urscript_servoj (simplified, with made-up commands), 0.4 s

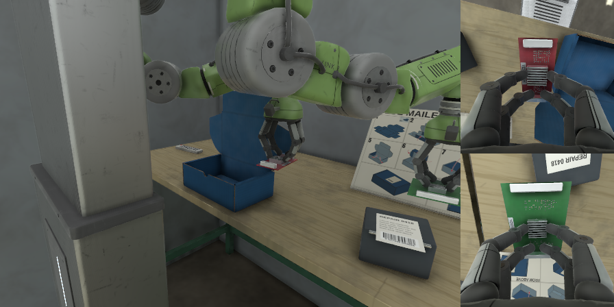R joints 19 -7 72 40 48 -132 -70, 511 -343 940, 0 0 -100, -17 99 0, 26, tips 19 -21 147, 18 22 147, -18 11 144, -18 -12 144. L joints -41 -40 90 60 56 -143 17, 342 -28 965, 0 0 -100, -18 98 0, 29, tips 18 22 147, 18 -23 147, -18 -12 144, -18 13 144. Torso joints 770. Base. Camera -224 -442 1165, 65 70 -28, 74 -68 1
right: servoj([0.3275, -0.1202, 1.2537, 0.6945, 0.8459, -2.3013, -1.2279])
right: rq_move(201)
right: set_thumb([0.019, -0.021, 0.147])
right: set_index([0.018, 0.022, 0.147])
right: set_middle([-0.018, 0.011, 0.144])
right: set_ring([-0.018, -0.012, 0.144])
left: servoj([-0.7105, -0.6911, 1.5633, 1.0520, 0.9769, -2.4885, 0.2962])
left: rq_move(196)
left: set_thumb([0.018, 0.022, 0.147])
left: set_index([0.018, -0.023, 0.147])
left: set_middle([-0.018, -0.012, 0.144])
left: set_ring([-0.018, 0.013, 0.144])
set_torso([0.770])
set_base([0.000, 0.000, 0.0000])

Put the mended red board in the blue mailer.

right: servoj([0.3164, -0.1441, 1.2761, 0.7058, 0.8478, -2.3114, -1.2112])
right: rq_move(232)
right: set_thumb([0.019, -0.014, 0.145])
right: set_index([0.018, 0.012, 0.144])
left: servoj([-0.7020, -0.7209, 1.5687, 1.0811, 0.9791, -2.4876, 0.2876])
left: rq_move(227)
left: set_thumb([0.018, 0.015, 0.145])
left: set_index([0.018, -0.012, 0.144])
set_base([-0.011, 0.028, -0.0162])
